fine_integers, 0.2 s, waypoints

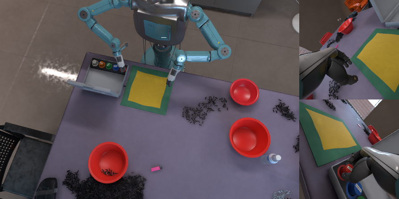R 386 -213 56, 0 0 -100, 87 49 0, 25, tips 15 26 124, 21 64 125, 5 68 125. L 441 190 182, 0 0 -100, -99 14 0, 41, tips 15 -19 124, 21 -75 125, 4 -75 125. Base. Camera 1099 315 1800, -28 -13 -95, -29 95 -5
38557,-21321,5564,15901,27071,-28,2528,1489,2572,12421,2127,6443,12540,458,6756,12497,44117,18988,18208,20550,-23747,-9,4141,1492,-1853,12421,2138,-7512,12513,375,-7477,12510,0,0,0

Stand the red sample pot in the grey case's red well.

38468,-21278,5064,15902,27067,-30,1034,1689,4572,11821,2048,5038,12041,458,5957,12197,44094,18991,18231,20557,-23750,-5,4154,1513,-1822,12428,2139,-7550,12493,376,-7469,12512,-3,-6,0
